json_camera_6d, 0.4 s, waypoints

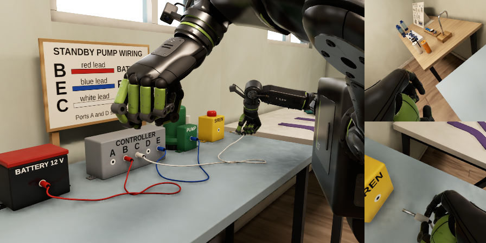R 247 62 1314, -43 89 15, 61 16 78, 1, tips 18 37 105, 19 61 107, 7 45 63, -10 43 56, -22 42 51. L -49 12 448, -9 95 29, 77 -12 63, 12, tips 17 -27 106, 18 -66 108, 7 -43 74, -10 -40 66, -21 -39 59. Base. Camera 352, 0 -98 -19
{"right": {"position": [0.247, 0.062, 1.314], "rotation": [-0.670, -0.423, 0.610, 0.605, 0.163, 0.779], "gripper": 0.001, "thumb": [0.018, 0.037, 0.105], "index": [0.019, 0.061, 0.107], "middle": [0.007, 0.045, 0.063], "ring": [-0.010, 0.043, 0.056], "little": [-0.022, 0.042, 0.051]}, "left": {"position": [-0.049, 0.012, 0.448], "rotation": [-0.636, -0.282, 0.718, 0.766, -0.119, 0.632], "gripper": 0.012, "thumb": [0.017, -0.027, 0.106], "index": [0.018, -0.066, 0.108], "middle": [0.007, -0.043, 0.074], "ring": [-0.010, -0.040, 0.066], "little": [-0.021, -0.039, 0.059]}, "base": [0.000, 0.000, 0.000]}

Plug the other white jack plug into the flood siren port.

{"right": {"position": [0.220, 0.057, 1.337], "rotation": [-0.670, -0.423, 0.610, 0.606, 0.163, 0.779], "gripper": 0.000, "thumb": [0.018, 0.041, 0.103], "index": [0.019, 0.057, 0.105], "middle": [0.007, 0.044, 0.063], "ring": [-0.010, 0.043, 0.056], "little": [-0.021, 0.041, 0.051]}, "left": {"position": [-0.050, 0.013, 0.449], "rotation": [-0.637, -0.282, 0.718, 0.766, -0.121, 0.632], "gripper": 0.012, "thumb": [0.017, -0.027, 0.106], "index": [0.017, -0.066, 0.107], "middle": [0.007, -0.044, 0.073], "ring": [-0.010, -0.040, 0.066], "little": [-0.021, -0.040, 0.059]}, "base": [0.000, 0.000, 0.000]}
